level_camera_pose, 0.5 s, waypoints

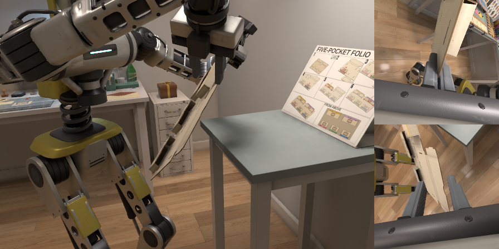R 34 98 575, 2 82 58, 89 24 -38, 36. L 73 141 858, -46 53 -72, -81 -58 9, 1. Camera 1191, -2 33 95, 100 6 0
R508524394502582558589524462036 L518535464454553428419442509001

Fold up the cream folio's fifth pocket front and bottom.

R497533407495580560589530467036 L518535464455553428411469533000
